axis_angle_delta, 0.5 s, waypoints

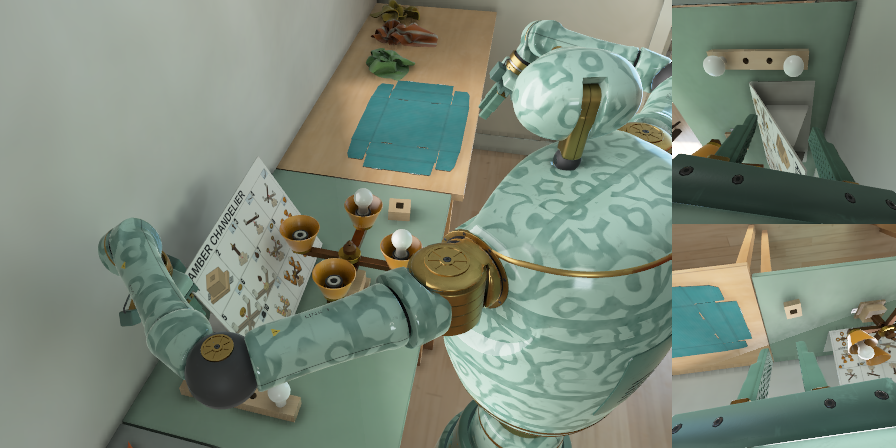R 478 -367 327, 35 33 -88, -68 73 0, 31. L 452 483 250, 10 -27 -96, 93 37 -1, 64. Base. Camera -279 684 1047, 60 -46 -66, -63 -78 -3

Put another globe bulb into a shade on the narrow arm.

right position: 0.0 0.0 0.0
left position: -0.2 1.4 -16.0; rotation: -0.05 -0.10 0.99 5.5
base: 0.0 0.0 0.0
